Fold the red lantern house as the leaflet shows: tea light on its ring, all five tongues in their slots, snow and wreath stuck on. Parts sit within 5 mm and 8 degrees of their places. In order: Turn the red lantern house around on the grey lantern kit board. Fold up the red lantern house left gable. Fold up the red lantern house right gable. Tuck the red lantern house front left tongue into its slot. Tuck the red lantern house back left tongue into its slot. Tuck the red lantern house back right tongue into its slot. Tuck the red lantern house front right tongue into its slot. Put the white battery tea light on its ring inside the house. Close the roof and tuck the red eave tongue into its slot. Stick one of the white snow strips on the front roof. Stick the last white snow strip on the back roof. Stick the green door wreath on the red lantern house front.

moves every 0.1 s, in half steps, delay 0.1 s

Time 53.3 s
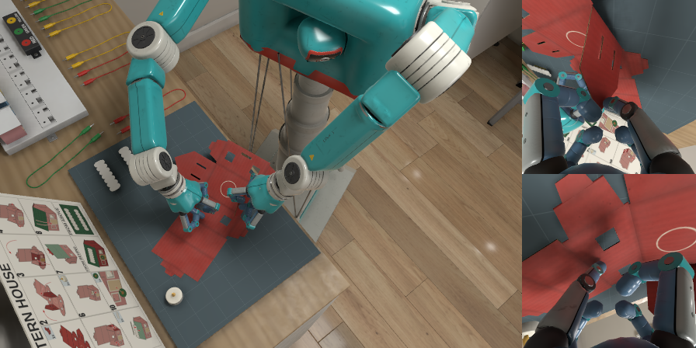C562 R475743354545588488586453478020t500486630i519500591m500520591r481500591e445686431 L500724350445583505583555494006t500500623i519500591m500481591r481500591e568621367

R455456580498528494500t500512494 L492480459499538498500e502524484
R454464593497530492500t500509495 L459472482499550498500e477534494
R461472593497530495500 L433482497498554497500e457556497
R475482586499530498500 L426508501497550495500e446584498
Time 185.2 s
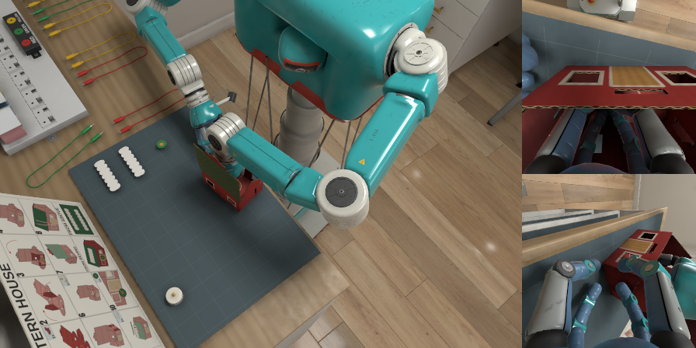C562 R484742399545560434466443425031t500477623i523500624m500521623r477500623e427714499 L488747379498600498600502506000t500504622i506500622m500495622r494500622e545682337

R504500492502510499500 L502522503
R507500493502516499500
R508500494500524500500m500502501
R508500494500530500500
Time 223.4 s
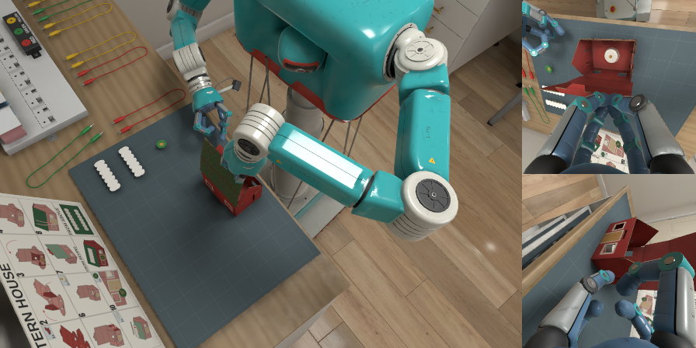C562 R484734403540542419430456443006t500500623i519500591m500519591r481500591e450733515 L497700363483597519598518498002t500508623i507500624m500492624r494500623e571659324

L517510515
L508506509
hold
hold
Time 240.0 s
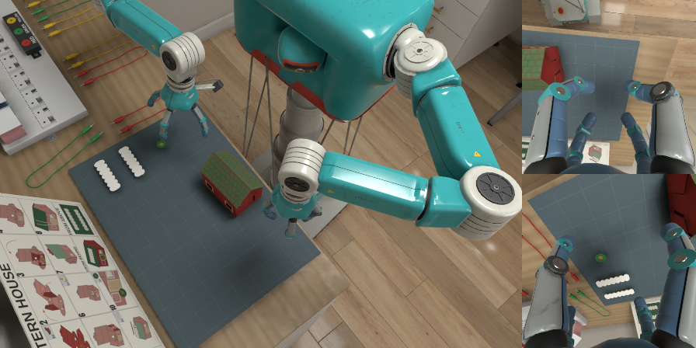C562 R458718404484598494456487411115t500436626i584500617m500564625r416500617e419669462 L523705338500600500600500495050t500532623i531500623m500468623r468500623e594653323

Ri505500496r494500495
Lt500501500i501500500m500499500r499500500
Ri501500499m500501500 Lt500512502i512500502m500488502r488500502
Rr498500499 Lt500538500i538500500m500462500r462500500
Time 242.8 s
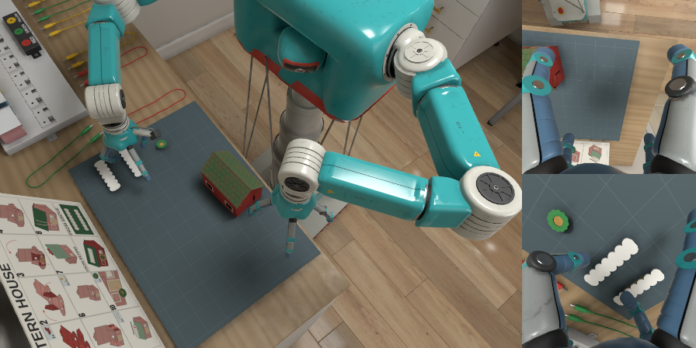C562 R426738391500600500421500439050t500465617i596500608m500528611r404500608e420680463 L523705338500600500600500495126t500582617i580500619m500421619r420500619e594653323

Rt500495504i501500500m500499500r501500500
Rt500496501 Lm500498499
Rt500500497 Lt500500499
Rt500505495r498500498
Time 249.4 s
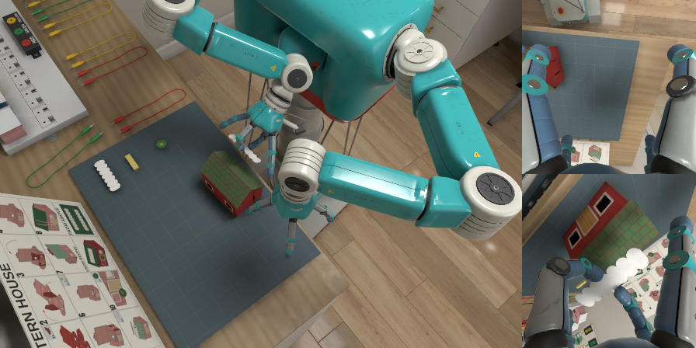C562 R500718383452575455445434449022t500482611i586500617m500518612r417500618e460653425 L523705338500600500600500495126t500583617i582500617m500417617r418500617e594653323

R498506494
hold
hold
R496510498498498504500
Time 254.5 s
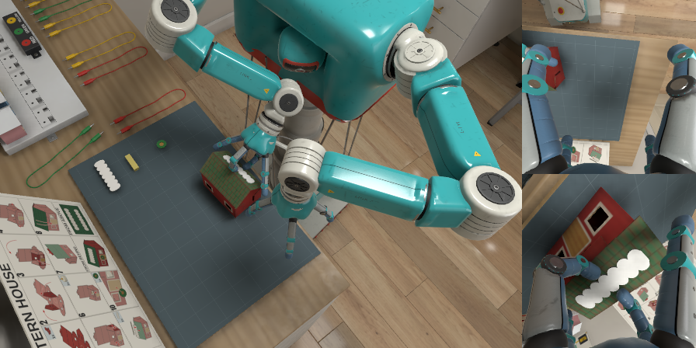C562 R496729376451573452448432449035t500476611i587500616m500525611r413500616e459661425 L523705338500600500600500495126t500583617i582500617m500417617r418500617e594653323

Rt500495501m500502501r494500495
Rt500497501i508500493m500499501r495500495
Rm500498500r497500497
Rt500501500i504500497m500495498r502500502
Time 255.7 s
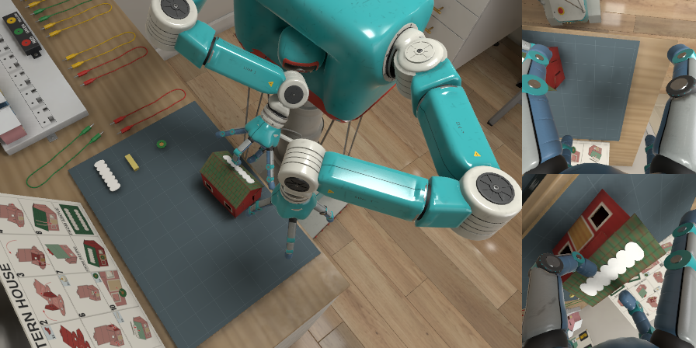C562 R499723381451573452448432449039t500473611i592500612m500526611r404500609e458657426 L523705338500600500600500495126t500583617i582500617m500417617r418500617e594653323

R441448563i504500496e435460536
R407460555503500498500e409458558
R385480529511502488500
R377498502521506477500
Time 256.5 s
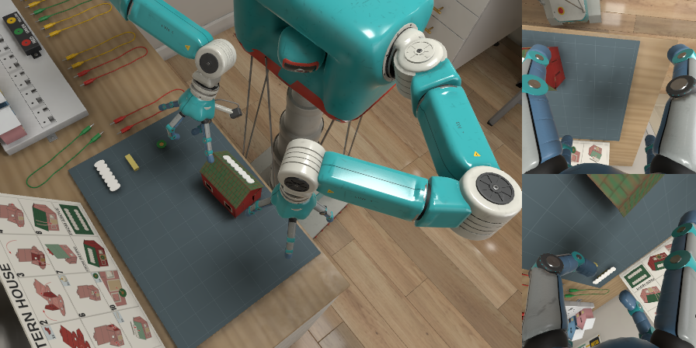C562 R457716389467590470433456441039t500473611i592500612m500526611r404500609e423651456 L522705338500600500600500495126t500583617i582500617m500417617r418500617e592653323

R374512476524504472500 L447518569500498500500
R376514476524504472500 L438520577498496501500
R387512479521504474500 L440520576500496500500
R397512482519504478500 L445520573500496500500
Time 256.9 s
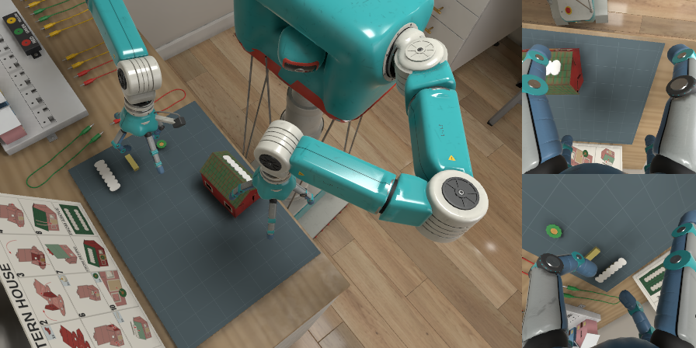C562 R434719384484598486425479438039t500473611i592500612m500526611r404500609e420655460 L512709351500600499600500496126t500583617i583500617m500417617r418500617e579656323

R411530482517504482500 L442522572
R428564485513502484500 L435528576
R452580493508502490500 L440528569501500502500
R477572498 L454522554
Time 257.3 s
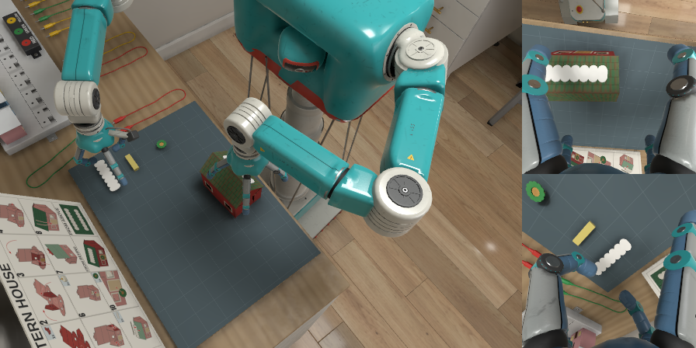C562 R415727380499600499421499438039t500473611i592500612m500526611r404500609e424663453 L499715366500600499600500498126t500583617i583500617m500417617r418500617e559661327

R496544501 L473510532
R503516501 L490502514
hold
L503498501
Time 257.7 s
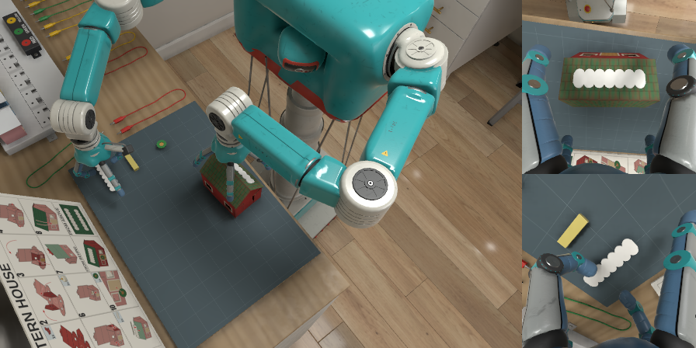C562 R412738380501600500421501439039t500473611i592500612m500526611r404500609e427670450 L492718374500600499600500498126t500583617i583500617m500417617r418500617e550664331

R501496502
hold
hold
L501496502
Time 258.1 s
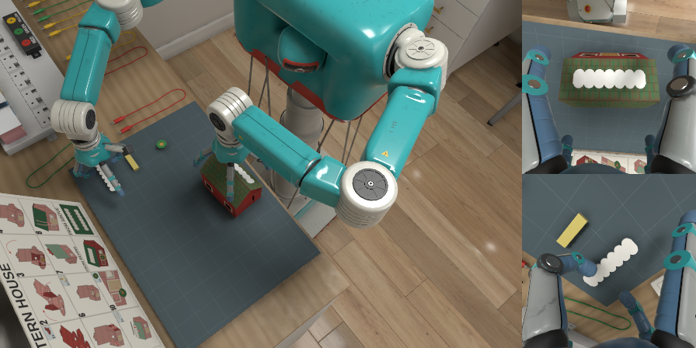C562 R412738380500600500421500439039t500473611i592500612m500526611r404500609e426670450 L492718374500600500600500498126t500583617i583500617m500417617r418500617e551664331

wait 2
R501500502 L501502502
R499516503 L499532498
R498534504 L497562495500502500500
R499540503501500502500 L498570497e498534504
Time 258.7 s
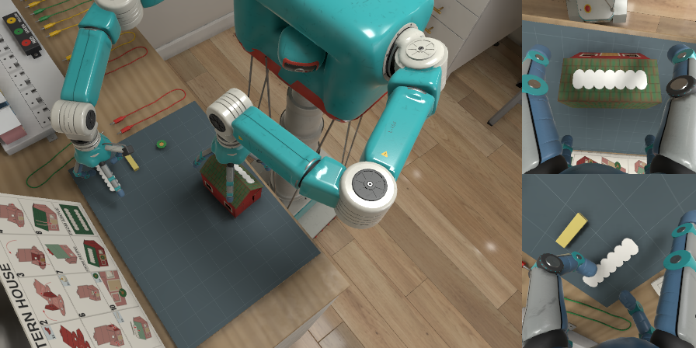C562 R412740380500600500421500439039t500473611i592500612m500526611r404500609e427671450 L492721374500600500600500498126t500583617i583500617m500417617r418500617e551665331

R500536500 L500560500500502500500
R501526502 L501546502
R501516502 L503532501
R501508502 L503518501
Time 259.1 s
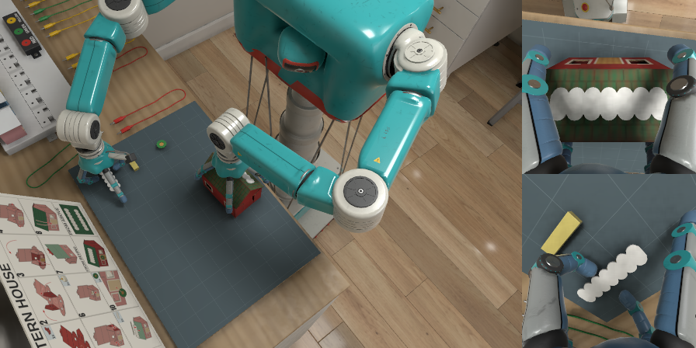C562 R412748380500600501421500439039t500473611i592500612m500526611r404500609e429676449 L491735373500600500600500496126t500583617i583500617m500417617r418500617e550672332

L501508502
L501502502
hold
hold
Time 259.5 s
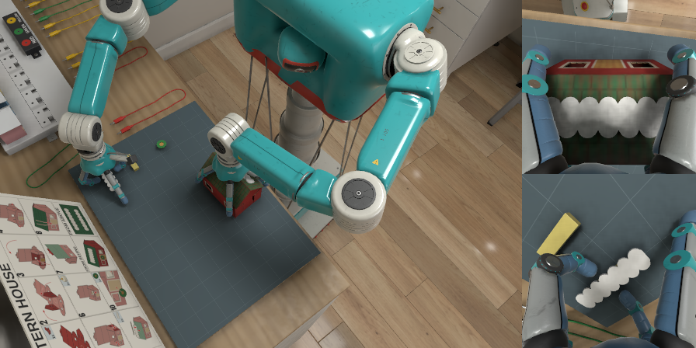C562 R412749381500600501421500439039t500473611i592500612m500526611r404500609e429677449 L491738373500600500600500496126t500583617i583500617m500417617r418500617e550674332

hold
hold
hold
R500496500
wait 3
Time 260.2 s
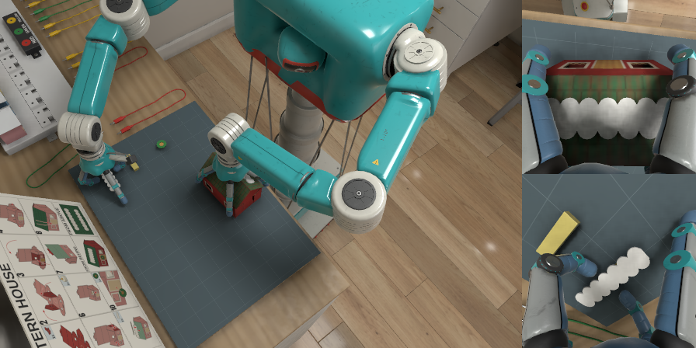C562 R411749380500600500421500439039t500473611i592500612m500526611r404500609e429677448 L492738373500600500600500496126t500583617i583500617m500417617r418500617e550674332

Rt500505500m500495500 Lt500496503i496500503m500505503r505500503
hold
Rt500505500m500495500 Lt500496503i495500503m500505503r505500503
Rt500503500m500495500 Lt500496503i494500504m500504503r505500503
Rt500503500m500495500 Li499500501m500499500r499500500
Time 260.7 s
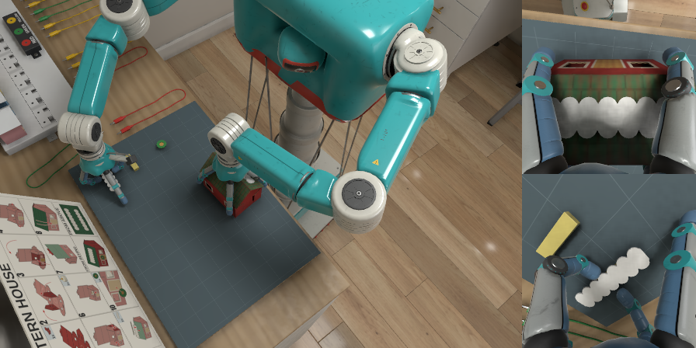C562 R412749380500600500421500439030t500479611i592500612m500522611r404500609e429677448 L491738373500600500600500496126t500579620i579500620m500421620r422500620e550674332

Rt500503500m500495500 Lt500500499i497500501m500502501r502500501
R501496502t500503500m500495500 Lt500497500i491500503m500509503r508500503
Rt500504500m500499500 Lt500497501m500510504r510500504
Rt500504500 Lt500497501i492500503m500507503r508500503
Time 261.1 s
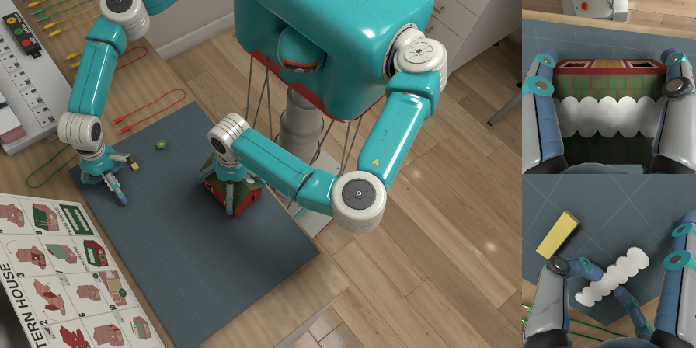C562 R411749380499600500421500439023t500482611i592500612m500518612r404500609e429677448 L491737373500600500600500496126t500577620i576500621m500424621r423500621e550674332

Rt500501499i504500497m500496498 Lt500498501
Rt500501498i501500499m500493496r504500503 Lr505500502
Ri498500501r505500504 Lr504500502
Rt500503498i496500503r505500504
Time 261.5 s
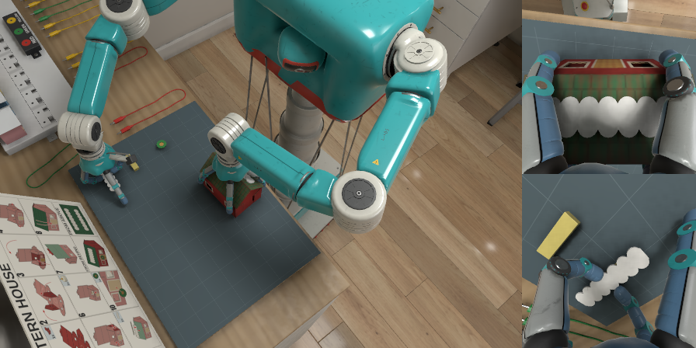C562 R411749380499600500421500439022t500482611i594500611m500518611r406500610e429677449 L491737373500600500600500496126t500576621i575500621m500424621r425500621e550674332

Ri495500504r505500504
Ri495500504r505500504
Ri494500504r506500504
hold
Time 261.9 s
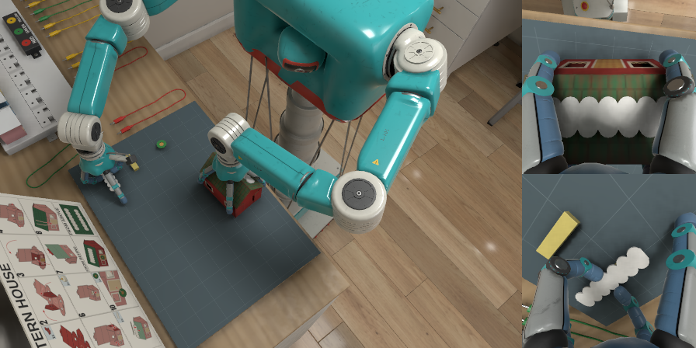C562 R411749380499600500421500439022t500482611i588500615m500518611r412500615e429677449 L491737373500600500600500496126t500576621i575500621m500424621r425500621e550674332

hold
Ri497500502r504500502
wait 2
R501492502 L501496502
R501488502e497488499 L501494502
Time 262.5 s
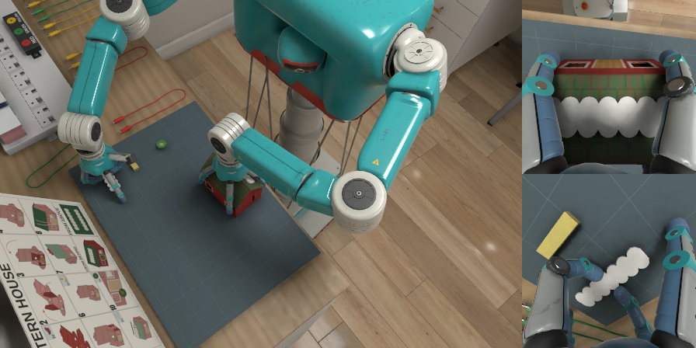C562 R411749380499600500421500439022t500482611i583500619m500518611r418500618e429677449 L491737373500600500600500496126t500576621i575500621m500424621r425500621e550674332

R501482502 L500492500500504500500
R503476501 L499492498500510500500t500498501
R509464499501502497500 L496492498500518500500
R517452496500506493500 L496494498500526500500
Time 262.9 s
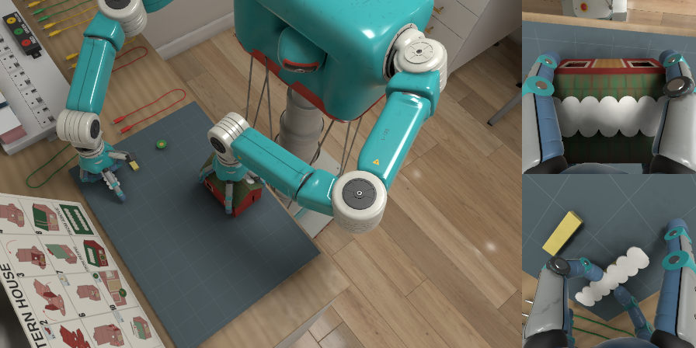C562 R412746381499600501421500439022t500482611i582500619m500518611r418500618e428674449 L491737373500600500600500493126t500576621i575500621m500425621r425500622e550674332

R527432494502510489500 L495496496500532500500r503501501
R538416492504512485500 L492498496500536500500r503501501
R558420486509520477500 L492498496500540500500i495501502r503501501
R573436483512528468500 L494498494500542500500i495501502r503501501
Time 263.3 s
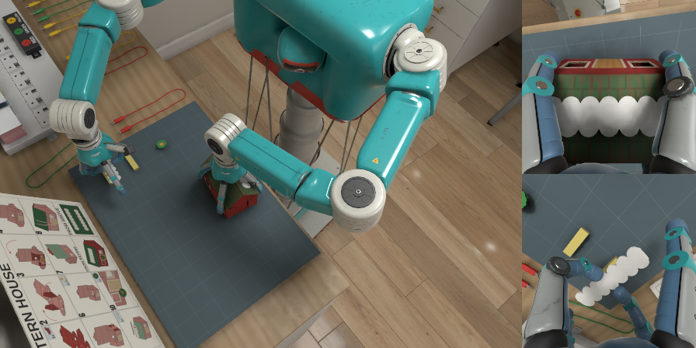C562 R418731379509600503417509446022t500482611i582500619m500518611r418500618e428667447 L490736371500600500595500467126t500576621i575500621m500425621r426500622e549673332

R582448479513532462500 L494496494498540501500i495501502r503501501
R585452477512532461500 L492496496498538501500i495501502r502501501
R589456479512532461500 L493498497500534500500i495501502r502501501
R588458480513532462500e521500484 L496498498500530500500i495501502r502501501
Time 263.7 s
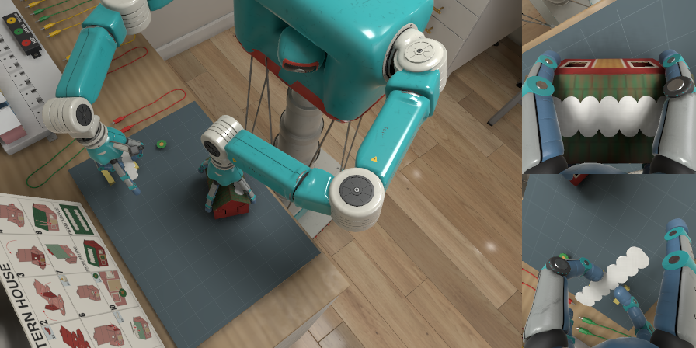C562 R434721375533594507412533465022t500482611i582500619m500517611r418500618e433666442 L488736370500600500583500444126t500576621i574500621m500425621r426500622e549672332

R587458479513532462500e515500490 L498500497500522500500i495501502r503501501
R583458481512532463500 L499502498500514500500i495501502m501504501r503501501
R569464485509526470500 L500502500i495501502m501504501r503501501
R550472488507518478500 L501500502i495501502m501503501r502501501
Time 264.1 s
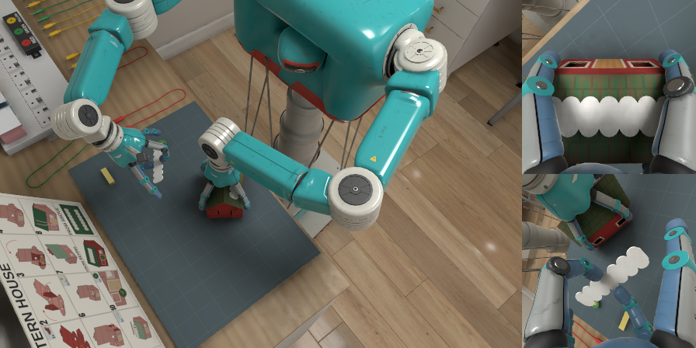C562 R455711370561579503421561493022t500482611i582500619m500517611r418500618e436667440 L487737369500600500571500430126t500576621i574500621m500426621r426500621e548672333

R527486494504510488500 L501500502i495501502m501503501r502501501
R512494499501504494500 Li495501502m501503501r502501501
Li495501502m501503501r503501501
Li495501503m501503502r503501502
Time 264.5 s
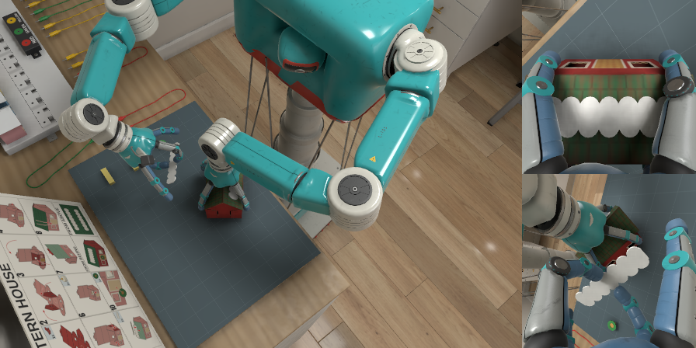C562 R460709369567574501426567500022t500482611i582500619m500517611r418500618e436668440 L487737370500600500572500430126t500576621i574500621m500426621r426500621e548672333

Li496501502m501502501r502501501
Lt500499500i498500500m500501500r501500500
Lt500501500i500500499m500500499r499500500
Rt500504497m500494498 Lt500503499i502500500m500498500r498500500
Lt500504498i503500500m500497500r497500499
Lt500504497i504500499m500496499r497500498
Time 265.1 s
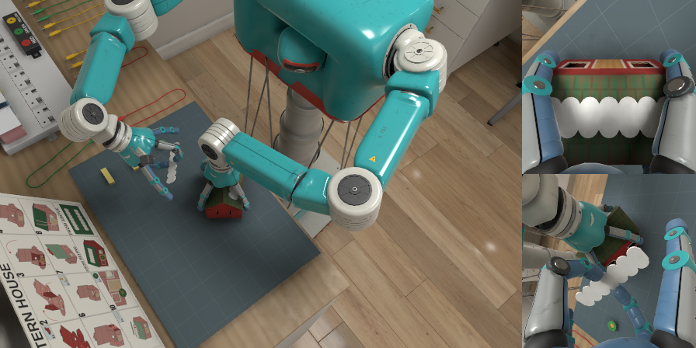C562 R460709369567574501426567500022t500482611i582500619m500518612r418500618e436668440 L487737369500600500572500430126t500578620i577500620m500424620r423500621e548672333

Lt500509494i509500494m500490494r490500494
Lt500505497m500490494r492500495
Lt500502499i506500496m500494496r495500497
Li501500499m500500499r500500499
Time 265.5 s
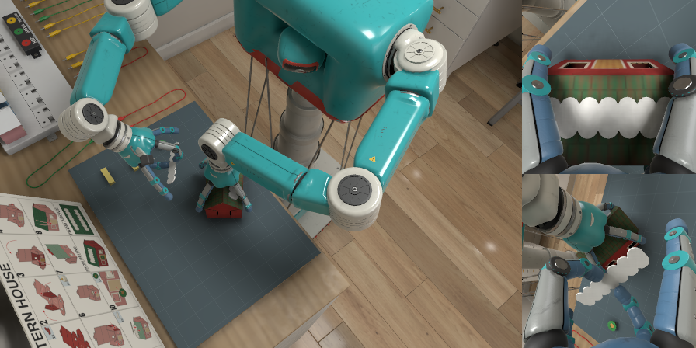C562 R460709369567574501426567500022t500482611i582500619m500518613r418500618e436668440 L487738369500600500572500430126t500585615i584500617m500416617r416500617e548672333

Li498500501m500502501
Li498500501m500502501r501500500
hold
Rt500503499m500493496
L501494502
L501474502
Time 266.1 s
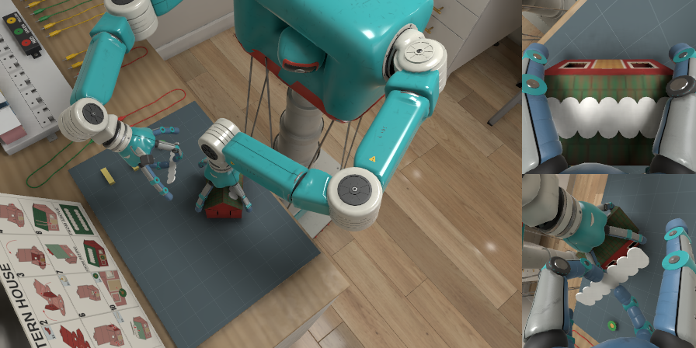C562 R460709369567574501426567500022t500482611i582500619m500518613r418500618e436668440 L487737369500600500572500430126t500584616i584500616m500416616r416500616e548672333

L503448501
L505414497e509448492
L514396488e520438487
R501498502 L541408463e548444475
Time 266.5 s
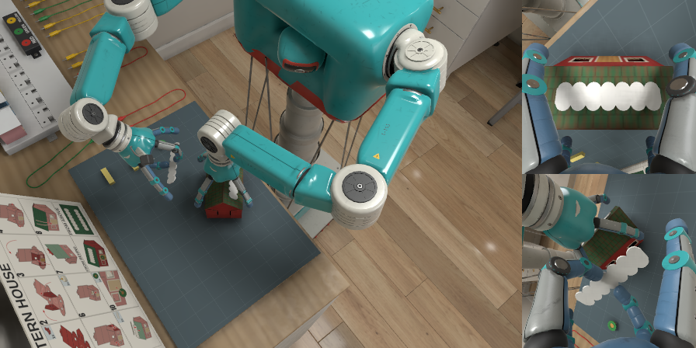C562 R460709369567574501426567500022t500482612i582500619m500517612r418500618e436668440 L488728369500600500572500430126t500584616i584500616m500416616r416500616e549667332

R504502502 L569440437
R519512499 L581458420
R539526501498500501500 L584468420
R556544501 L571476436
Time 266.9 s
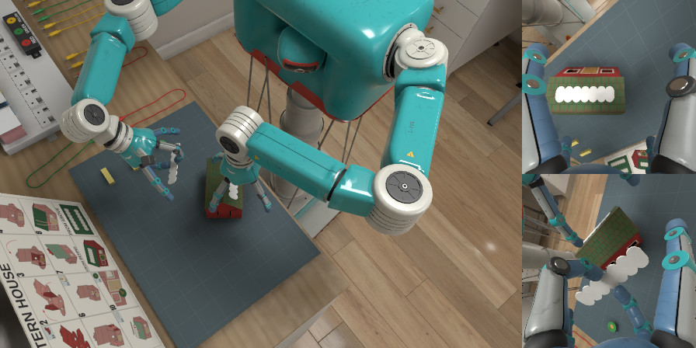C562 R462710368567574501426567499022t500482612i582500619m500517612r418500618e436669440 L500713357500600500572500430126t500584616i584500616m500416616r416500616e565657325

R563552501 L551482454
R556548501 L527490475
R539534501
R520516501
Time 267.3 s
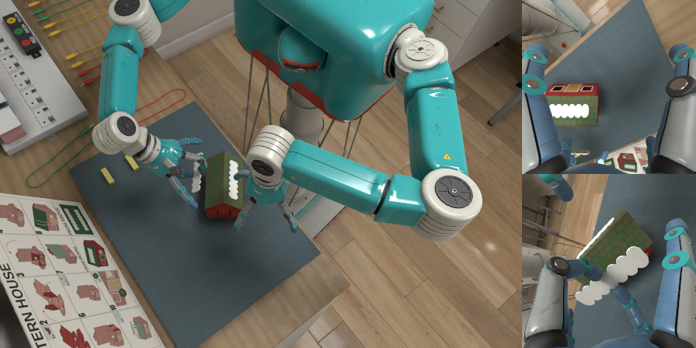C562 R474720369567574501426567499022t500482612i582500619m500517612r418500618e436676441 L511710347500600500572500430126t500584616i584500616m500416616r416500616e579655323

hold
hold
R501498502
hold
hold
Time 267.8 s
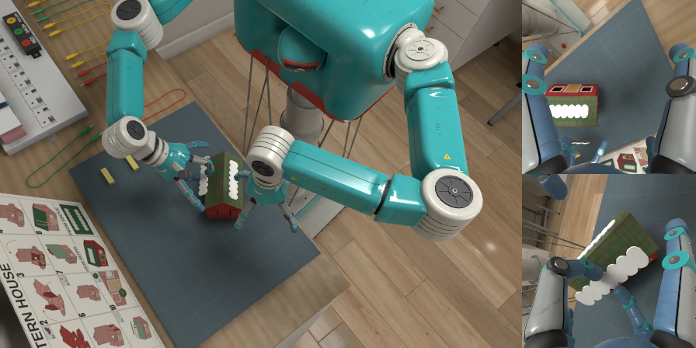C562 R476723369567574501426567499022t500482612i582500619m500517612r418500618e437677441 L511710347500600500572500430126t500584616i584500616m500416616r416500616e579655323

R512508504
R523520506499500498500
R525522505
R520516501
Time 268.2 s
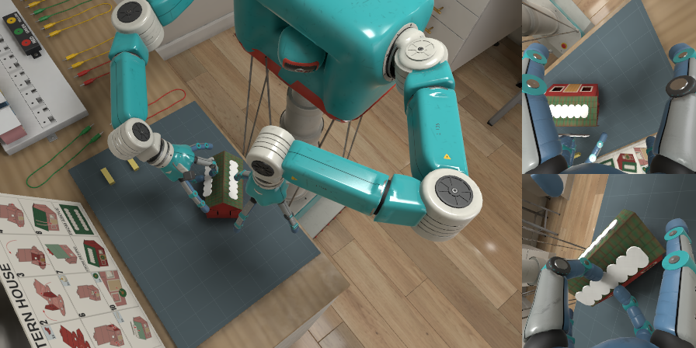C562 R479726369568573500427568499022t500482612i582500619m500517612r418500618e437679441 L511710347500600500572500430126t500584616i584500616m500416616r416500616e579655323

R514510500
R510506501
R506504501
R504502502
